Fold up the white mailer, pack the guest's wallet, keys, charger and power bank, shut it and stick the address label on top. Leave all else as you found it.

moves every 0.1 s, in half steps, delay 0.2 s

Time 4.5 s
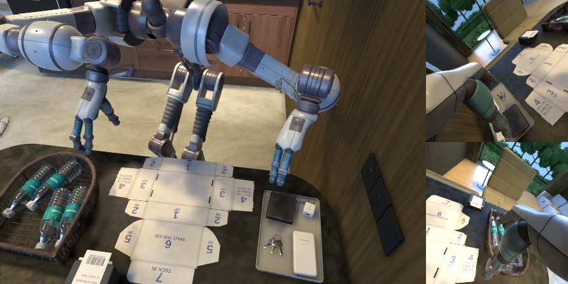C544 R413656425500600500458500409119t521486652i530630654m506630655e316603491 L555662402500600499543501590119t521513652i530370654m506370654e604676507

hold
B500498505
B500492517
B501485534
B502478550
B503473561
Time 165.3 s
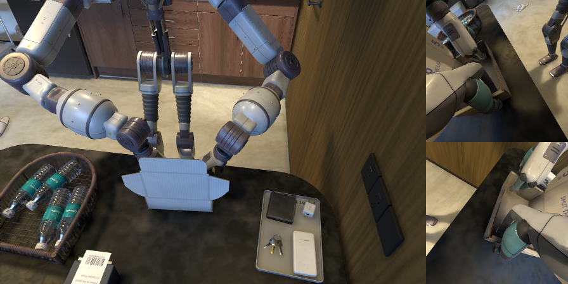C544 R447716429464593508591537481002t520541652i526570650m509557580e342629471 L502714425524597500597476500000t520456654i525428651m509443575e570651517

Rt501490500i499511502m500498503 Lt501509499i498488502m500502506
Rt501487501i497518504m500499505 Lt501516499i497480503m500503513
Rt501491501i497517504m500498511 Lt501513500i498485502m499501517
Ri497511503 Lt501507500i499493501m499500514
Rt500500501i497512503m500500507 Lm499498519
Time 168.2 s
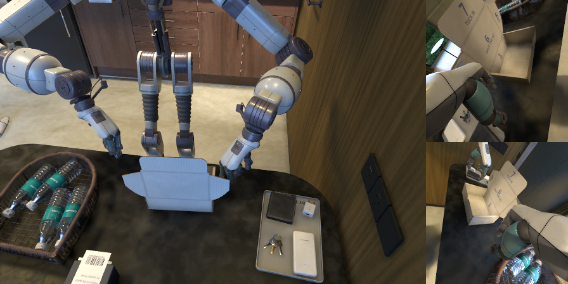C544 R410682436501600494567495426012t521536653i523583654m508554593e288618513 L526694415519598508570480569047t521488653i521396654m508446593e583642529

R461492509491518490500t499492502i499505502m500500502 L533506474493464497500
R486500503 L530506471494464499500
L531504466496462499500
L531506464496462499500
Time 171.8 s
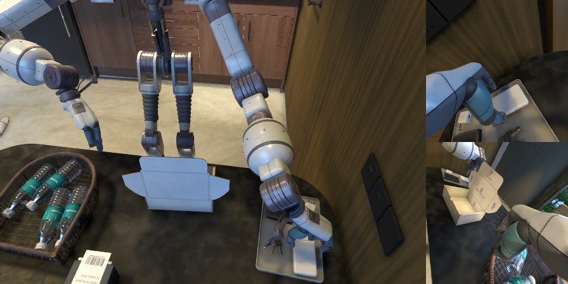C544 R400679438509599486553483417011t521536653i523580655m508554593e281617525 L574709359501600501401501516047t521488653i521396654m508446593e534648479

R500500500
hold
hold
L497518495500500498500t500501500i500499500
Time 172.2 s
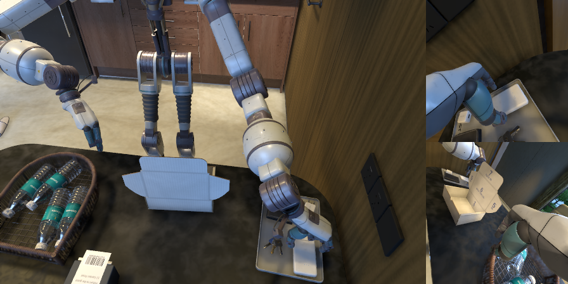C544 R400679438509599486553483417011t521536653i523580655m508554593e281617525 L574709359501600501401501516047t521488653i521396654m508446593e534648479

L493536489497500497500
L488534492
L489518496
L492510500
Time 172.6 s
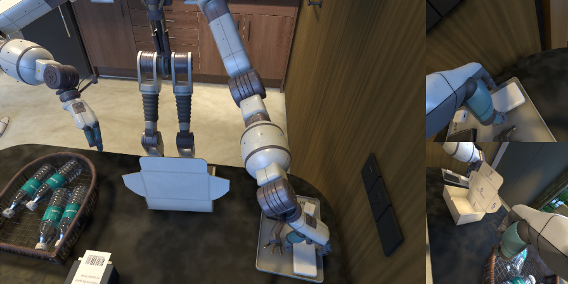C544 R400679438509599486553483417011t521536653i523580655m508554593e281617525 L573715358503600500401502516048t521489653i521395654m508446593e532648477

L493514504
hold
L498506500
Li500501500
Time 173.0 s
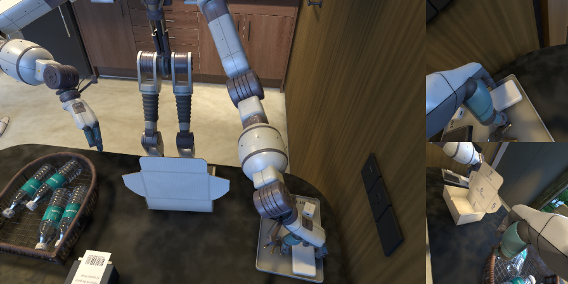C544 R400679438509599486553483417011t521536653i523580655m508554593e281617525 L572717358503600500401503516049t521489653i521394654m508446593e531648477

Lt500497500i500502500
Lt500494500i500506500
R500500500
Lt500494500i500499500
Li500498500
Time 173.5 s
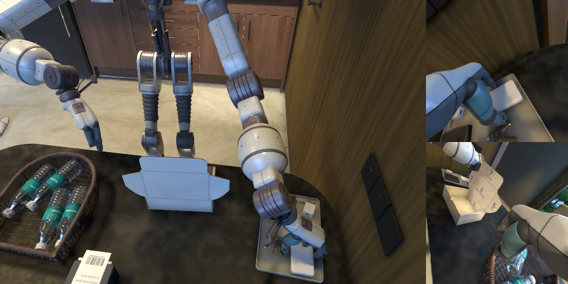C544 R400679438509599486553483417011t521536653i523580655m508554593e281617525 L572717358502600500401502516043t521486653i521399654m508446593e531648477

Lt501500500i500501500
Lt501489500i501514500m500500498
Lt502478497i503525497m500501496
Lt503469495i504531495
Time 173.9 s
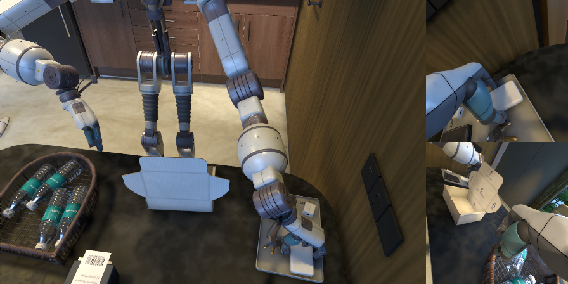C544 R400679438509599486553483417011t521536653i523580655m508554593e281617525 L572717358502600500401502516041t521484653i521400655m508446593e531648477

R500500500 Lm500500496
Lt502467494i504531494m500500496
Lm500500496
Lm500500496
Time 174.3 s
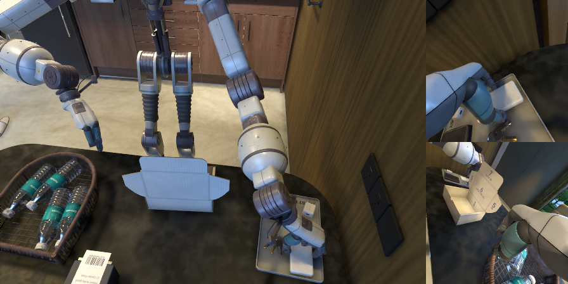C544 R400679438509599486553483417011t521536653i523580655m508554593e281617525 L572717358502600500401502516039t521483653i522402655m508446587e531648477

L500500500
L500486500m500500496
L500464500e518498506
L495428503500502500500m500499497
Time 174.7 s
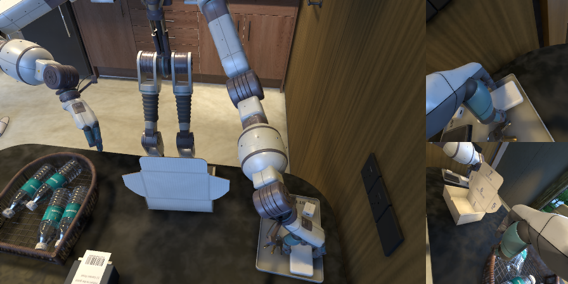C544 R400679438509599486553483417011t521536653i523580655m508554593e281617525 L572716358502600500401502516039t521483653i522402655m508446583e531649478

L487408515500506500500
L467424544500514500500
L449454573502522502500t503467494m500499499
L438480590502526502500
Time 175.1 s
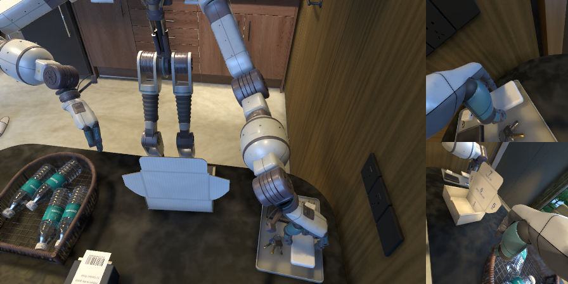C544 R400679438509599486553483417011t521536653i523580655m508554593e281617525 L568700362503600499402503521039t521483653i522402655m508445580e537652484

L436488590502526502500
L435494593502526502500e538542594
L435494593503528503500e539532590
L435494593503528503500e536526586
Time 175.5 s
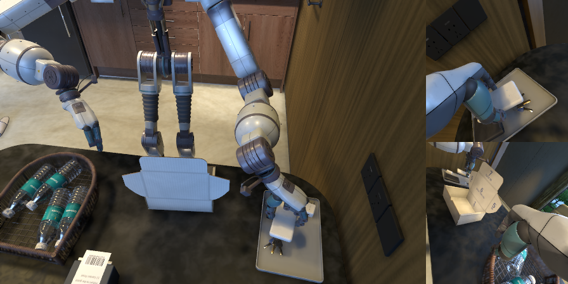C544 R400679438509599486553483417011t521536653i523580655m508554593e281617525 L555697380503600499408503539039t521483653i522402655m508444579e545664505

L434494591503528503500
L437494592502528502500
L434494591502526502500
L429492586502526502500
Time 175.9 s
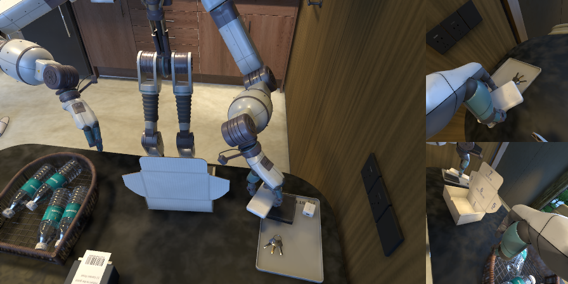C544 R400679438509599486553483417011t521536653i523580655m508554593e281617525 L541696399502600499418503557039t521483653i522402655m508444579e552669523

L421490577503528503500e521504555
L409490562503528503500e512502534
L401490545502528502500
L394490528502528502500
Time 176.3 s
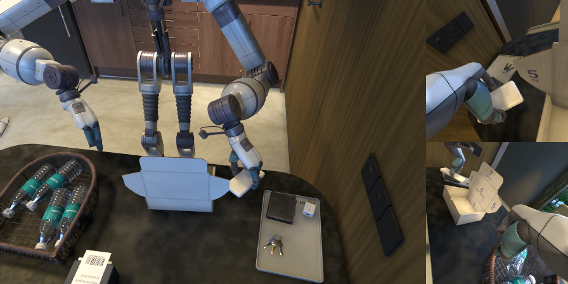C544 R400679438509599486553483417011t521536653i523580655m508554593e281617525 L525694415502600499430502572039t521483653i522402655m508444579e556670535

L391490515502528502500
L388494503502528502500
L390498494502528502500e465510463
L390500486500528502500e462508457
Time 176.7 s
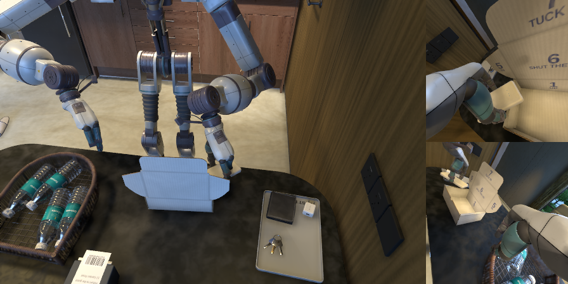C544 R400679438509599486553483417011t521536653i523580655m508554593e281617525 L502692419502600499446501584039t521483653i522402655m508444579e550673533

L392502484500526502500e458510458
L398514484500524502500e455512465
L413530485500522502500e462510476
L447556492500514502500
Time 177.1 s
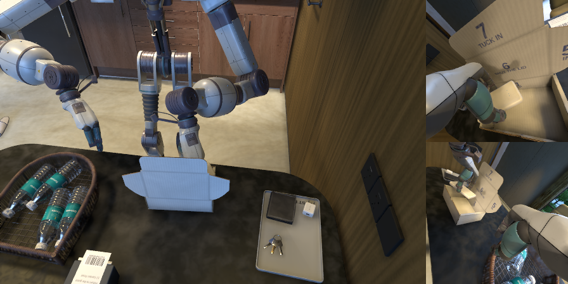C544 R400679438509599486553483417011t521536653i523580655m508554593e281617525 L479694416501600500464501593039t521483653i522402655m508444579e541675524

L481576496500506502500
L498590502
L502584502
L502562502e503506522
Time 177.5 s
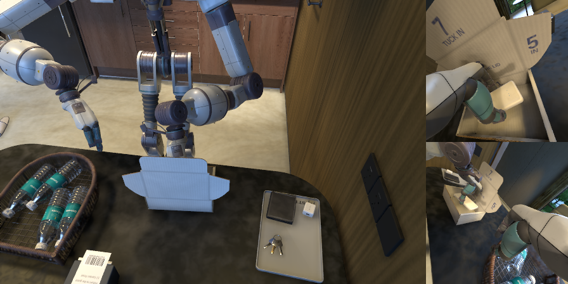C544 R400679438509599486553483417011t521536653i523580655m508554593e281617525 L472711415501600501470499595039t521483653i522402655m508444579e537678526

L502534500
L502512500
L502506502t503475496i503524496
L502506502t501491499i501508499
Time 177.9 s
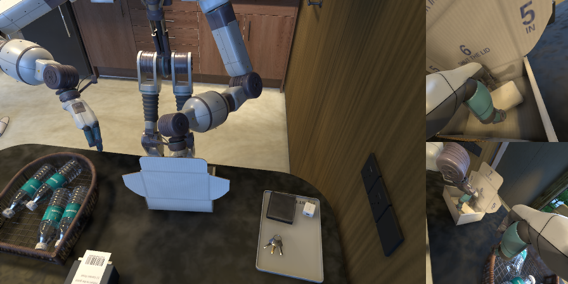C544 R400679438509599486553483417011t521536653i523580655m508554593e281617525 L472717414501600500470500595039t521483653i521402655m508444579e537679529

Lt500501500i500499500
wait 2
Lt500501500i500499500
Lt500502500i500497500
Lt500504500i500496500
Li500495500
Lt500502500
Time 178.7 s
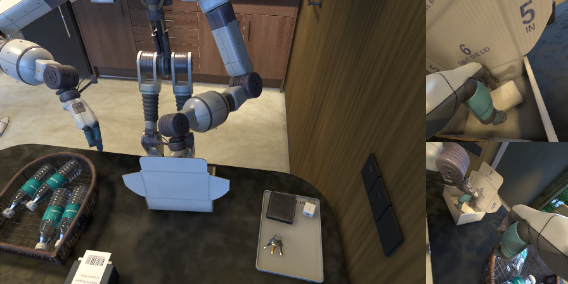C544 R400679438509599486553483417011t521536653i523580655m508554593e281617525 L472717414501600500470500595045t521486653i521399654m508444579e537679529

hold
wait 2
L502456500i500497501
L504412501500502500500t500503500i500495501m500501503
L515396505500510500500t500506500i500495500m500500507e532476476
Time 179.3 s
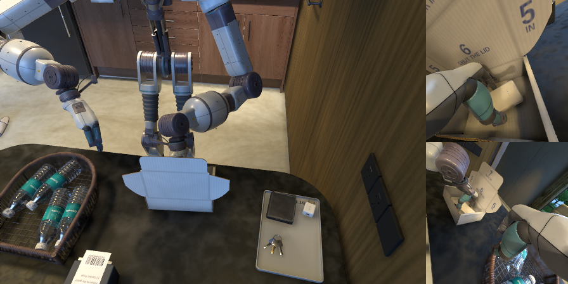C544 R400679438509599486553483417011t521536653i523580655m508554593e281617525 L472717415501600500470500595049t521489653i521395655m508444579e537679528

L531418511500518500500t500508500i500494500m500500507e557468487
Re498494498 L547448516500528498500t500509500i500492500m500500508
L556480520500536498500t500507500i500494500m500501506
L563494523500540500500m500501505
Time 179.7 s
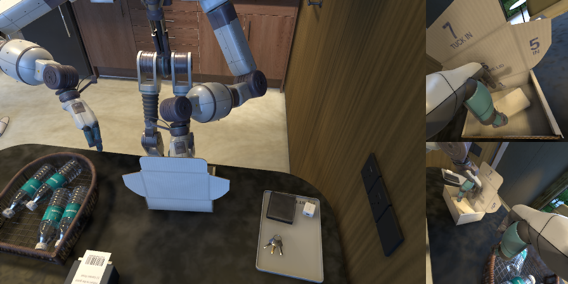C544 R399679438509599486553483417011t521536653i523580655m508554593e281617525 L476697416501600499479501598059t521495653i521387655m508445586e548673526

L563500523500540500500m500500503
L563498523498540500500
L562498521498540500500
L564500520498540500500
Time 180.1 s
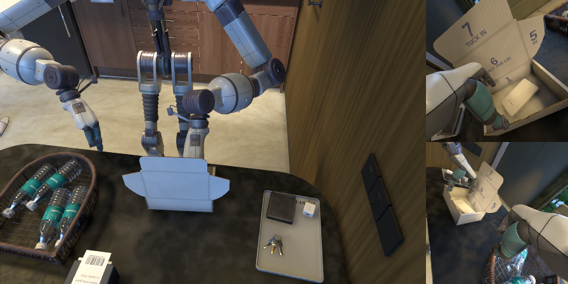C544 R400679438509599486553483417011t521536653i523580655m508554593e281616525 L489696421503600497508502600066t521501653i521383655m508446592e568660534

L564500518498538500500
L565502514498538500500
L564504510500540500500
L564504504500540500500
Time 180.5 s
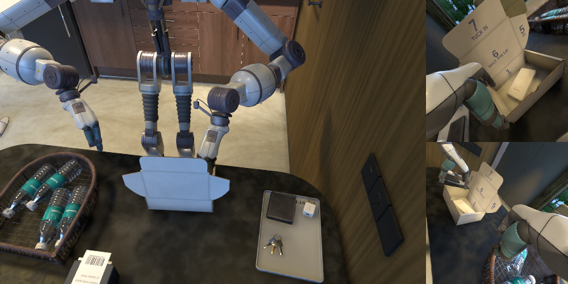C544 R400679438509599486553483417011t521536653i523580655m508554593e281616525 L501695425503600495536504593067t521501653i521383655m508445593e585643541

L566504500498540500500
L567504495498538500500
L568506491498538500500
L567506489498538498500
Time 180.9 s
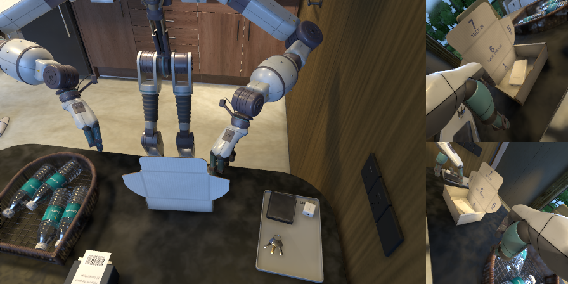C544 R400679438509599486553483417011t521536653i523580655m508554593e281616525 L515696425502600493562505579067t521501653i521383655m508445593e596625541

L565506487498540498500
L562504486500540498500
L562504482500538498500
L558502477498538498500
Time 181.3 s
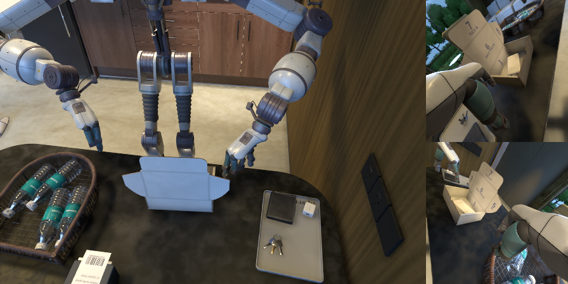C544 R400679438509599486553483417011t521536653i523580655m508554593e281616525 L528697423501600490582505558067t521501653i521383655m508445593e599618539

L555500471498540498500
L552498466500540498500
L549498462500540498500
L546498459499540496500
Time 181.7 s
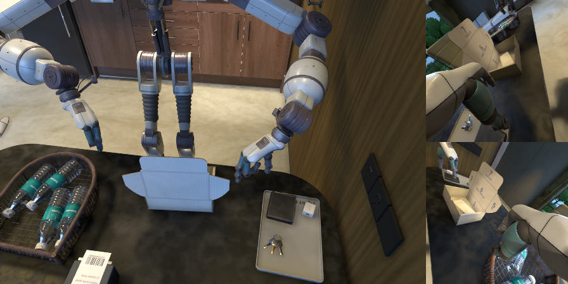C544 R400679438509599486553483417011t521536653i523580655m508554593e281616525 L540697418499599488595505532067t521501653i521383655m508445593e596623533

L546496457499540496500
L547494454499540496500
L547496454497538497500
L547502454497538495500
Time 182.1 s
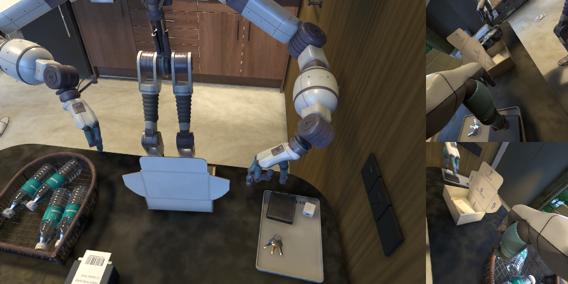C544 R400679438509599486553483417011t521536653i523580655m508554593e281616525 L550696410496599488600505503067t521501653i521383655m508445593e588628520

L544514457499538494500
L532542468501528496500
L518566481501516496500
L508552492
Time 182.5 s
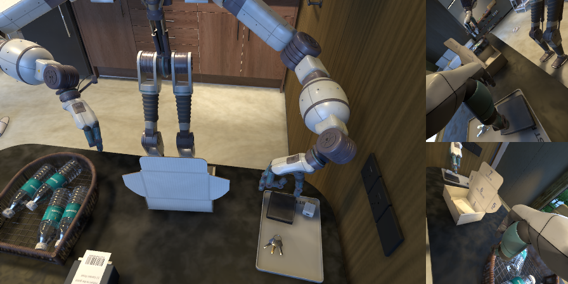C544 R400679438509599486553483417011t521536653i523580655m508554593e281616525 L560698401493599487597504476067t521501653i521383655m508445593e579630504

L503518497
L502500502499500496500
hold
L500506500
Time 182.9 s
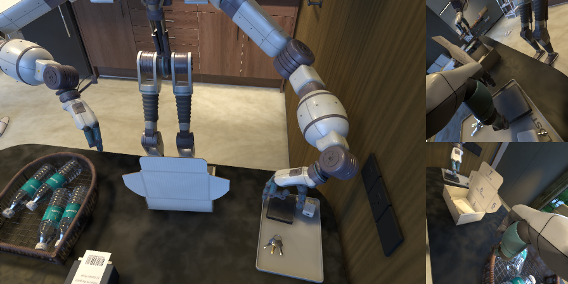C544 R400679438509599486553483417011t521536653i523580655m508554593e281616525 L561706399494599487596502471067t521501653i521383655m508445593e575631501

L506526499
L512546497
L514544499
L512526497
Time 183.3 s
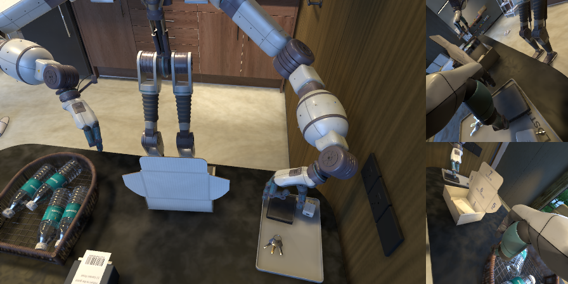C544 R400679438509599486553483417011t521536653i523580655m508554593e281616525 L562710399494599487596502471067t521501653i521383655m508445593e573633499

L510518498
L506518499
L504512499
hold
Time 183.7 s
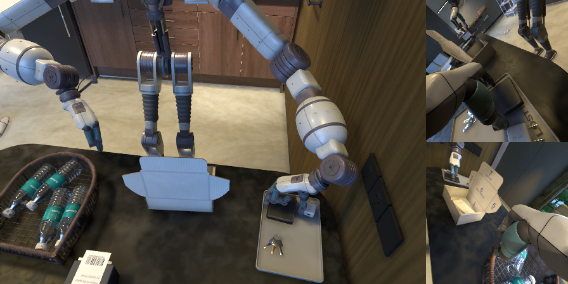C544 R400679438509599486553483417011t521536653i523580655m508554593e281616525 L564716399494599487596502471067t521501653i521383655m508445593e571634497

hold
Lt500499500
Lt500496500i500503500
hold
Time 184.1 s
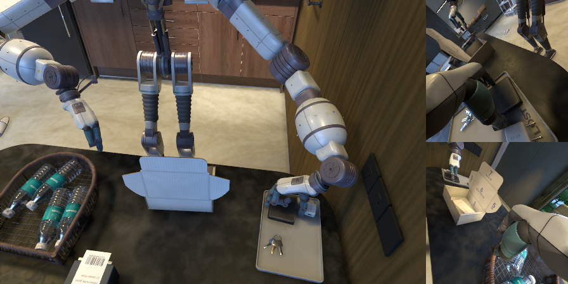C544 R400679438509599486553483417011t521536653i523580655m508554593e281616525 L565717399495599487596502471067t521501653i521383655m508445593e571634497

Lt500496500i500503500
Lt500496500i500503500
Lt500496500
Lt501500500i500499500
Lt501491501i501507501m500500498
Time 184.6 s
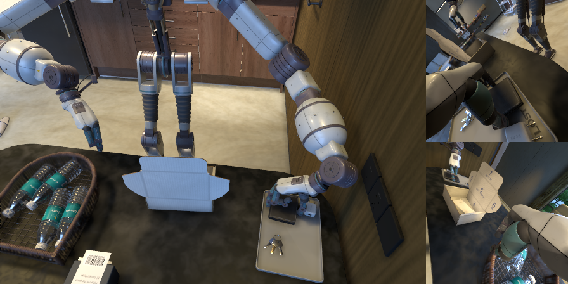C544 R400679438509599486553483417011t521536653i523580655m508554593e281616525 L565717399495599487596501471061t521497653i521386655m508445593e571634497

Lt501482501i501517501m500501496
Lt501475500i501524500
Lt501477499m500500496
Lt501477499i502522500m500500496
L498502500t501477499m500500496
Lm500500496
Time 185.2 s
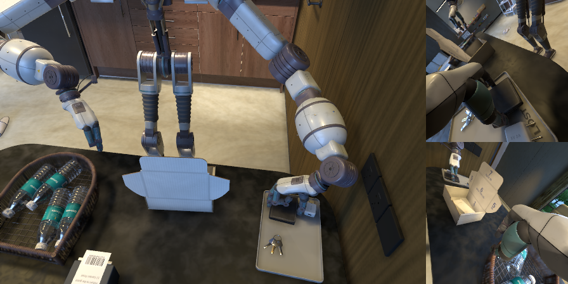C544 R400679438509599486553483417011t521536653i523580655m508554593e281616525 L565717399495599487596501471055t521493654i521390655m508446587e571634497

Lm500500496
L500500500
L500486500m500500497e511490502
L500464500
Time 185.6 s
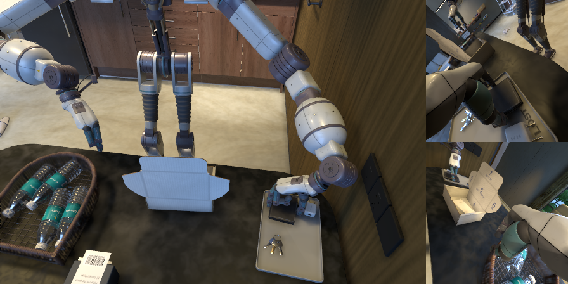C544 R400679438509599486553483417011t521536653i523580655m508554593e281616525 L565717399495599487596501471055t521493654i522390655m509446582e571634497

L494430501t502478499m500499498
L481410508500498502500
L454422525500494500500
L427450539500492500500
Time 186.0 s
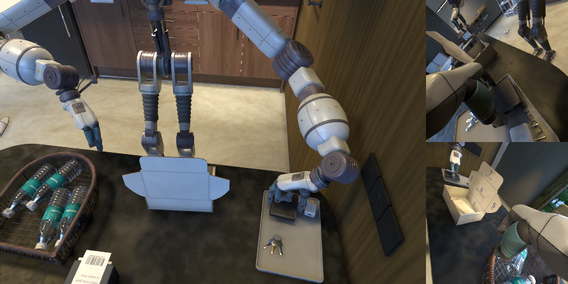C544 R400679438509599486553483417011t521536653i523580655m508554593e281617525 L564707399495599487596501471055t521493654i522390655m509445580e577630501

L408474547500490502500e536498561
L402482549500488502500
L400488549500488502500
L400490549500490502500
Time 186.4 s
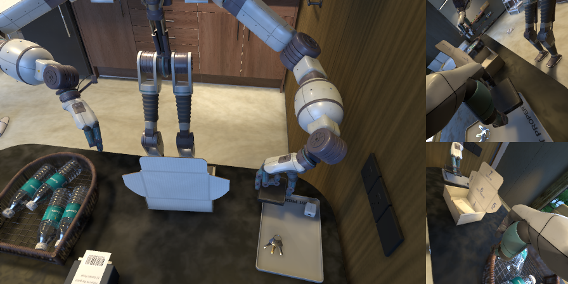C544 R400679438509599486553483417011t521536653i523580655m508554593e281616525 L546696408497599487598500479055t522493654i522390655m509445579e585629514

L399488543500490502500
L395488536500488502500
L394490528500488502500e497510507
L392490520500488502500e491514496
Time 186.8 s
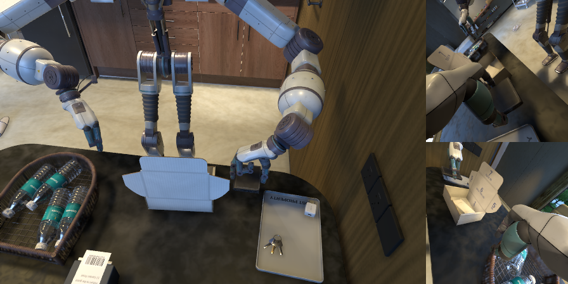C544 R400679438509599486553483417011t521536653i523580655m508554593e281616525 L524693417499599487599499487055t522493654i522390655m509445579e587630520

L392490510500488502500
L389494500498490502500
L389498490498490502500
L392502484500488500500
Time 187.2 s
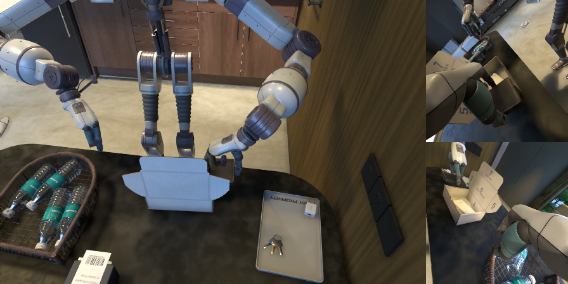C544 R400679438509599486553483417011t521536653i523580655m508554593e281617525 L504692419500599487600500495055t522493654i522390655m509445579e583635517

L393504481500488500500
L398512482498490500500
L425538486498494500500
L459566493498496500500
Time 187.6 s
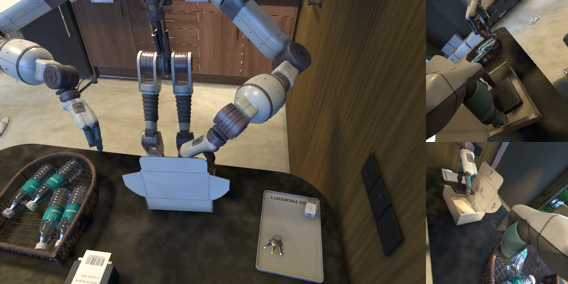C544 R400679438509599486553483417011t521536653i523580655m508554593e281617525 L481693416501599487600499503055t522493654i522390655m509445579e572643509

L485584499
L498582500
L504558501
L502534502500500500500
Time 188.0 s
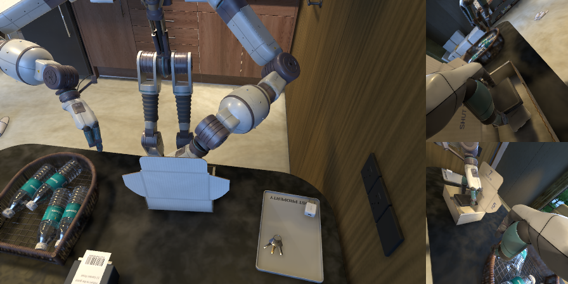C544 R400679438509599486553483417011t521536653i523580655m508554593e281617525 L473707414501599487600499506055t522493654i522390655m509445579e566650509

L500514500
Lt501484500i501516500m500499499
Lt500494500i500506500m500500499
Lt500501500i500499500m500501500
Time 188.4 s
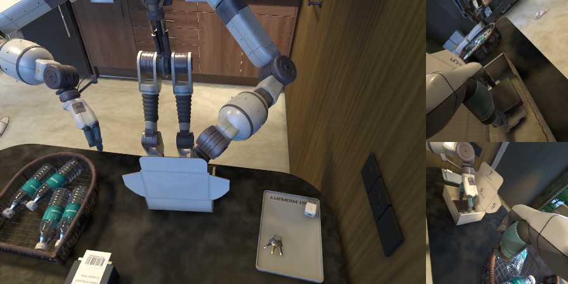C544 R400679438509599486553483417011t521536653i523580655m508554593e281616525 L473713414501599486600500506055t522493654i522390655m509445579e565652509

L500502500m500501501
hold
Lt500500501i500500501
Lt500502500i500498500
Li500499500
hold
Li501499501
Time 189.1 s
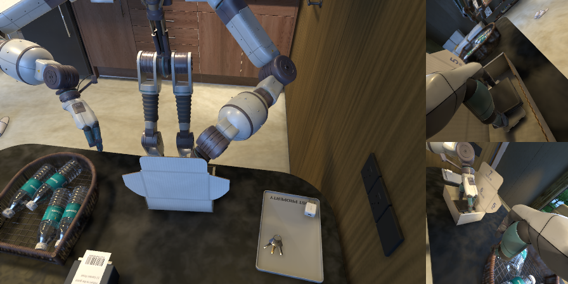C544 R400679438509599486553483417011t521536653i523580655m508554593e281617525 L473713414501599486600500506061t521497654i521385655m509445579e565652510

hold
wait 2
Li500501499
hold
hold
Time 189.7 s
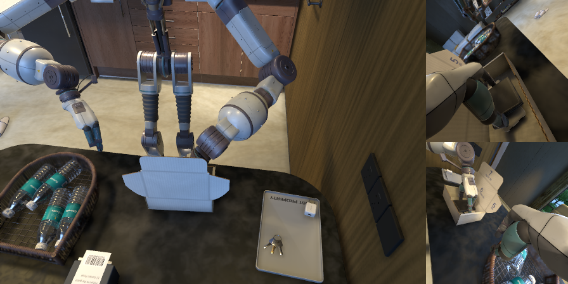C544 R400679438509599486553483417011t521536653i523580655m508554593e281617525 L473713414501599486600500506062t521497654i522384656m509445579e565652510

Li500501500
L498500500
hold
hold
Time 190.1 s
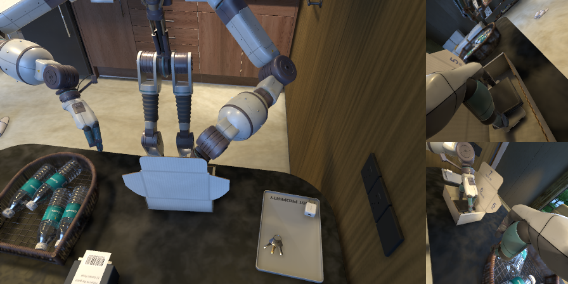C544 R400679438509599486553483417011t521536653i523580655m508554593e281617525 L473713414501599486600500506062t521497654i522385655m509445579e565652510

hold
L502456500
L504414499500496500500i500499499m500500513
L523410501500484500500t500497499i499502499
L541444511500472502500t500493499i499506499
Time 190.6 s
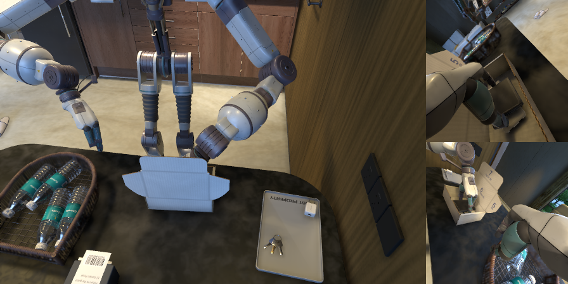C544 R400679438509599486553483417011t521536653i523580655m508554593e281616525 L473707414501599486600500506061t521497654i522386655m509445580e567649509

L554472512501464504500t500491500i500509500
L556488512501462504500t500490500i500510500m500500501
L556498510500462502500t500489500i500510500
L556500510498462502500t500490500i500511500
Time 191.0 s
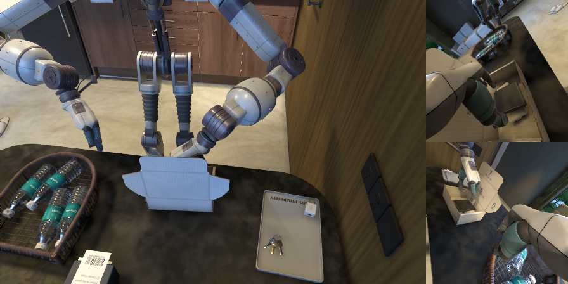C544 R400679438509599486553483417011t521536653i523580655m508554593e281617525 L482696416503599487596501527050t522490653i521393654m509445592e576644517

L556498510498462502500t499490500i500511500
L556498512498462502500t500499500i500504500
L558500510500462502500t501490499i502512499m500500497
L557502506500462502500t500501500i500502500m500500501
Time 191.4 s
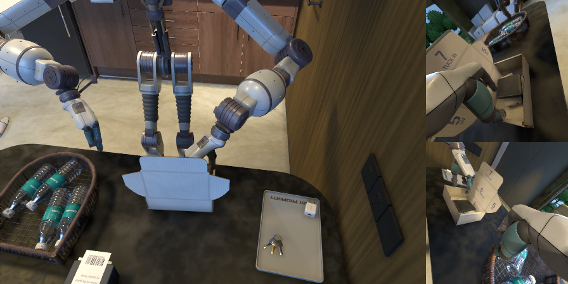C544 R400679438509599486553483417011t521536653i523580655m508554593e281617525 L495696419504599488583503556031t521477653i522407655m509446593e584640528

L554502502498462502500t500498500i500502500m500500501
L555502500498462502500t500497500i500504500m500500501
L557504497500462502500t501487498i502513498m500500496
L556506493500462500500t500501500i500499500m500500501
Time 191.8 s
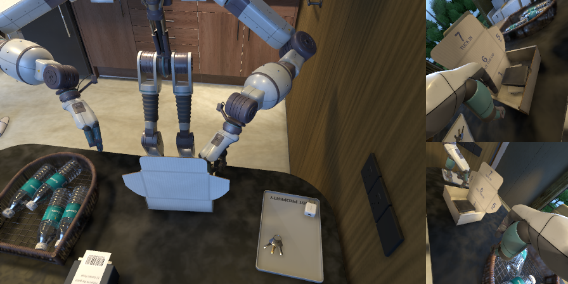C544 R400679438509599486553483417011t521536653i523580655m508554593e281617525 L506696420505599489567505575027t521475653i522410654m509446593e588638537

L556508492500462500500t499504501m500500502
L555508490498462500500t499506501
L555506488498462502500
L554504486500462502500
